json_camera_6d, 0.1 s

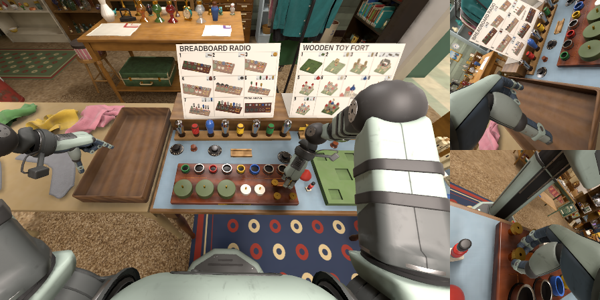R 244 120 638, 1 60 80, -63 62 -46, 18, tips 12 25 104, 20 55 105, 5 54 105, -9 34 51. L -380 23 507, 0 59 81, -52 69 -50, 61, tips 12 11 103, 13 -89 104, 5 -36 62, -9 -34 55. Base. Camera 1397, 0 -59 -80
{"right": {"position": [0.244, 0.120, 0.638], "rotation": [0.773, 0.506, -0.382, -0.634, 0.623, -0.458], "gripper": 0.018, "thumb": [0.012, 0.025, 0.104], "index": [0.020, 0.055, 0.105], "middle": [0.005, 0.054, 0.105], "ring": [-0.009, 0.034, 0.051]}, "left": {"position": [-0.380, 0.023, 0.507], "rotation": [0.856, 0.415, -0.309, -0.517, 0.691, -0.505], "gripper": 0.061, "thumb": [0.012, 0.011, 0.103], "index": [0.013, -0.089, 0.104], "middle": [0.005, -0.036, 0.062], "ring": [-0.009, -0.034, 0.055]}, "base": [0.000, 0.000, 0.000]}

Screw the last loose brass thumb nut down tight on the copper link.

{"right": {"position": [0.245, 0.119, 0.638], "rotation": [0.401, 0.737, -0.544, -0.916, 0.327, -0.233], "gripper": 0.003, "thumb": [0.014, 0.041, 0.099], "index": [0.019, 0.048, 0.103], "middle": [0.005, 0.048, 0.102], "ring": [-0.009, 0.035, 0.049]}, "left": {"position": [-0.380, 0.023, 0.506], "rotation": [0.856, 0.416, -0.308, -0.517, 0.691, -0.505], "gripper": 0.061, "thumb": [0.012, 0.011, 0.103], "index": [0.013, -0.090, 0.104], "middle": [0.005, -0.036, 0.062], "ring": [-0.009, -0.034, 0.055]}, "base": [0.000, 0.000, 0.001]}
